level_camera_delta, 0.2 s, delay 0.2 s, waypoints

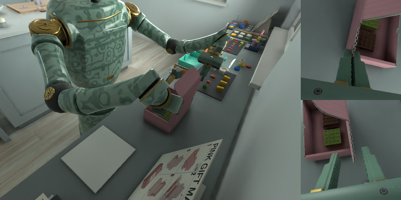R 106 392 398, 43 76 49, 83 -12 -55, 36. L 286 430 651, -37 76 -54, -84 -3 54, 2. Base. Camera 1389, 5 67 74, 100 -8 0

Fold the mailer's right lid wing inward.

R510525507510498512500 L500499501501500499498 B500500500
